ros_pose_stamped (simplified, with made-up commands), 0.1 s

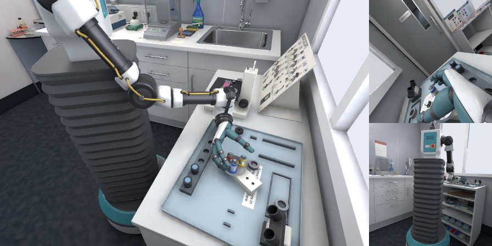R 443 -442 908, 39 -90 -20, -92 -40 0, 90, tips 15 -6 124, 21 99 125, 4 99 125, -13 100 122, -28 100 105. Base. Camera 224 -801 1382, 11 76 -65, 99 -16 -3
pose: {position: {x: 0.4432, y: -0.4420, z: 0.9080}, orientation: {x: 0.649, y: -0.425, z: 0.526, w: 0.348}}
gripper: {position: 0.0901}
thumb: {thumb_x: 0.0151, thumb_y: -0.0061, thumb_z: 0.1242}
index: {index_x: 0.0211, index_y: 0.0991, index_z: 0.1252}
middle: {middle_x: 0.0037, middle_y: 0.0990, middle_z: 0.1250}
ring: {ring_x: -0.0129, ring_y: 0.0998, ring_z: 0.1217}
little: {little_x: -0.0276, little_y: 0.0997, little_z: 0.1048}
base: {forward: 0.0000, left: 0.0000, turn_left: 0.000}

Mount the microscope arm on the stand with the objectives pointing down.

pose: {position: {x: 0.4437, y: -0.4415, z: 0.8912}, orientation: {x: 0.650, y: -0.426, z: 0.525, w: 0.347}}
thumb: {thumb_x: 0.0152, thumb_y: -0.0057, thumb_z: 0.1238}
index: {index_x: 0.0210, index_y: 0.0995, index_z: 0.1252}
middle: {middle_x: 0.0038, middle_y: 0.0992, middle_z: 0.1250}
ring: {ring_x: -0.0127, ring_y: 0.1004, ring_z: 0.1216}
little: {little_x: -0.0275, little_y: 0.0999, little_z: 0.1047}
base: {forward: 0.0000, left: -0.0001, turn_left: 0.000}
